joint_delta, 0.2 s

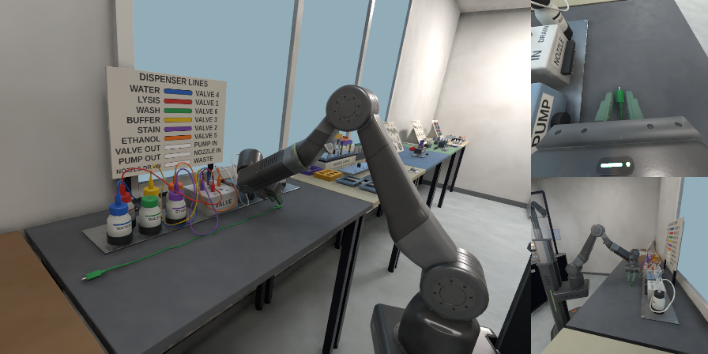R joints 19 46 77 -47 73 -60, 516 -369 38, -34 -62 -70, -88 47 0, 24. Torso joints 331. Base. Camera 370 615 410, 19 -94 -28, -97 -22 9

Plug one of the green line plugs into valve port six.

R506510513492479512500 B500500500
